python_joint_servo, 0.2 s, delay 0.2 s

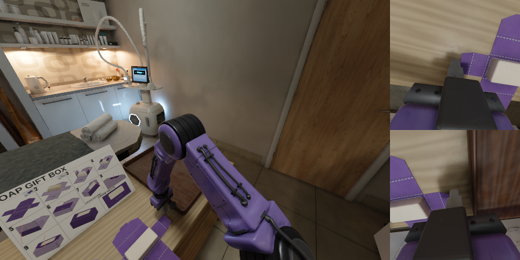R joints 126 4 -3 101 8 -30 -3, 490 -284 33, 0 0 -100, 8 -100 0, 0. L joints 106 10 51 110 -88 -66 128, 429 21 35, 29 4 -96, 9 -100 -1, 0. Torso joints 707. Base. Camera 109 -68 709, 57 -66 -49, -76 -65 0
right.servo_j([2.207, 0.070, -0.055, 1.757, 0.137, -0.520, -0.044])
right.gripper.move(0.000)
left.servo_j([1.842, 0.183, 0.892, 1.922, -1.543, -1.153, 2.231])
left.gripper.move(0.000)
torso.move(0.707)
base.move(0.000, 0.000, 0.000)

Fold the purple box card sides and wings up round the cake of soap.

right.servo_j([2.150, 0.075, -0.052, 1.731, 0.128, -0.482, -0.057])
left.servo_j([1.829, 0.075, 0.800, 1.998, -1.849, -1.245, 2.616])
base.move(0.000, 0.000, 0.001)
